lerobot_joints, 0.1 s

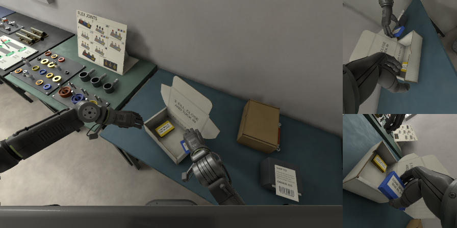R joints -19 15 -34 131 -26 -61 7, 369 -85 129, 36 -22 -91, 86 46 22, 51, tips 13 6 105, 18 69 105, 4 69 105, -10 70 102, -23 66 92. L joints 31 57 -56 107 89 -45 -69, 441 163 133, 27 -11 -96, 4 99 -10, 44, tips 13 -11 104, 18 -67 105, 3 -67 105, -10 -68 102, -23 -69 92. Torso joints 846. Base. Head 0 56. Camera 123 1 704, 56 0 -83, 0 -100 0
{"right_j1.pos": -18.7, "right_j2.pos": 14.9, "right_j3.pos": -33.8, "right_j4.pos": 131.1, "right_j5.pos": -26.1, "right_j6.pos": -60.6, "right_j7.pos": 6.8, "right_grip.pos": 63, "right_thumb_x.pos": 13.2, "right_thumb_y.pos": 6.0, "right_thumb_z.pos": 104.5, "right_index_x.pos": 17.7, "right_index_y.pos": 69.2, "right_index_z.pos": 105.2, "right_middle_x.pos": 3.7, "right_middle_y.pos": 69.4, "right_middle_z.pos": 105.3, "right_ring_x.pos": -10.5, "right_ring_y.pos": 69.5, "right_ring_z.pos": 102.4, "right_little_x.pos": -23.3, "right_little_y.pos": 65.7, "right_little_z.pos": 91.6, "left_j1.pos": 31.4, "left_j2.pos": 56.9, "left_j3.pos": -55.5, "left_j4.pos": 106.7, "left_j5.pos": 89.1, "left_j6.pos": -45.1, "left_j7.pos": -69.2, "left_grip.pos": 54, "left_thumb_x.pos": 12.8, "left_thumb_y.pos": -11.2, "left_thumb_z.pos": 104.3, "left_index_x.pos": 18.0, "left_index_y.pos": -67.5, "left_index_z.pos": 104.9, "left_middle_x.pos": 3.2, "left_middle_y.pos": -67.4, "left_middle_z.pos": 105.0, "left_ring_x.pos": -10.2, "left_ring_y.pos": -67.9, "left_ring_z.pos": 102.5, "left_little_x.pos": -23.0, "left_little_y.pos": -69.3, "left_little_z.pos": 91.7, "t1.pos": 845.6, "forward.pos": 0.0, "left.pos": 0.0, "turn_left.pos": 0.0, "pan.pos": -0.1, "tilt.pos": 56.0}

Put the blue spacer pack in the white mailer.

{"right_j1.pos": -5.9, "right_j2.pos": 12.3, "right_j3.pos": -35.6, "right_j4.pos": 123.5, "right_j5.pos": -10.8, "right_j6.pos": -69.4, "right_j7.pos": -1.8, "right_grip.pos": 45, "right_thumb_x.pos": 13.5, "right_thumb_y.pos": 23.0, "right_thumb_z.pos": 103.4, "right_index_x.pos": 17.5, "right_index_y.pos": 60.4, "right_index_z.pos": 104.4, "right_middle_x.pos": 4.0, "right_middle_y.pos": 64.5, "right_middle_z.pos": 104.4, "right_ring_x.pos": -10.4, "right_ring_y.pos": 67.2, "right_ring_z.pos": 102.3, "right_little_x.pos": -22.9, "right_little_y.pos": 65.9, "right_little_z.pos": 91.7, "left_j1.pos": 31.4, "left_j2.pos": 57.0, "left_j3.pos": -55.5, "left_j4.pos": 106.8, "left_j5.pos": 89.1, "left_j6.pos": -45.1, "left_j7.pos": -69.2, "left_grip.pos": 54, "left_thumb_x.pos": 13.5, "left_thumb_y.pos": -10.8, "left_thumb_z.pos": 104.3, "left_index_x.pos": 18.1, "left_index_y.pos": -67.5, "left_index_z.pos": 104.9, "left_middle_x.pos": 3.2, "left_middle_y.pos": -67.4, "left_middle_z.pos": 105.0, "left_ring_x.pos": -10.1, "left_ring_y.pos": -68.1, "left_ring_z.pos": 102.5, "left_little_x.pos": -22.9, "left_little_y.pos": -69.5, "left_little_z.pos": 91.7, "t1.pos": 845.6, "forward.pos": 0.1, "left.pos": 0.2, "turn_left.pos": 0.0, "pan.pos": -0.1, "tilt.pos": 56.0}
